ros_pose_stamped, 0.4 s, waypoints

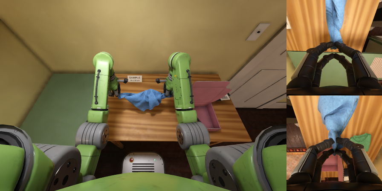R 483 -157 236, 0 0 -100, 100 0 0, 0, tips 17 -4 147, 18 10 146, -18 7 148, -18 -7 148. L 483 174 236, 0 0 -100, -100 0 0, 0, tips 19 7 148, 18 -9 147, -18 -5 147, -18 4 147. Base. Head 0 57. Camera 103 0 806, 54 0 -84, 0 -100 0
right_pose: {position: {x: 0.4830, y: -0.1574, z: 0.2357}, orientation: {x: 0.706, y: 0.708, z: 0.001, w: 0.001}}
right_gripper: {position: 0.0000}
right_thumb: {thumb_x: 0.0174, thumb_y: -0.0038, thumb_z: 0.1469}
right_index: {index_x: 0.0184, index_y: 0.0105, index_z: 0.1461}
right_middle: {middle_x: -0.0184, middle_y: 0.0073, middle_z: 0.1481}
right_ring: {ring_x: -0.0184, ring_y: -0.0074, ring_z: 0.1479}
left_pose: {position: {x: 0.4833, y: 0.1735, z: 0.2359}, orientation: {x: -0.708, y: 0.706, z: 0.000, w: 0.003}}
left_gripper: {position: 0.0000}
left_thumb: {thumb_x: 0.0192, thumb_y: 0.0065, thumb_z: 0.1476}
left_index: {index_x: 0.0184, index_y: -0.0088, index_z: 0.1475}
left_middle: {middle_x: -0.0184, middle_y: -0.0047, middle_z: 0.1469}
left_ring: {ring_x: -0.0184, ring_y: 0.0044, ring_z: 0.1469}
base: {forward: 0.0000, left: 0.0000, turn_left: 0.000}
head: {pan: 0.000, tilt: 0.998}

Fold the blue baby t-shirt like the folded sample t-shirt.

right_pose: {position: {x: 0.4833, y: -0.1690, z: 0.2352}, orientation: {x: 0.706, y: 0.708, z: 0.001, w: 0.001}}
right_thumb: {thumb_x: 0.0184, thumb_y: 0.0255, thumb_z: 0.1271}
right_index: {index_x: 0.0184, index_y: -0.0290, index_z: 0.1195}
right_middle: {middle_x: -0.0184, middle_y: -0.0372, middle_z: 0.1154}
right_ring: {ring_x: -0.0184, ring_y: 0.0364, ring_z: 0.1151}
left_pose: {position: {x: 0.4831, y: 0.1847, z: 0.2359}, orientation: {x: -0.708, y: 0.706, z: 0.000, w: 0.003}}
left_thumb: {thumb_x: 0.0183, thumb_y: -0.0249, thumb_z: 0.1268}
left_index: {index_x: 0.0184, index_y: 0.0337, index_z: 0.1168}
left_middle: {middle_x: -0.0184, middle_y: 0.0347, middle_z: 0.1165}
left_ring: {ring_x: -0.0184, ring_y: -0.0349, ring_z: 0.1165}
base: {forward: 0.0001, left: 0.0001, turn_left: 0.000}
head: {pan: 0.002, tilt: 0.998}
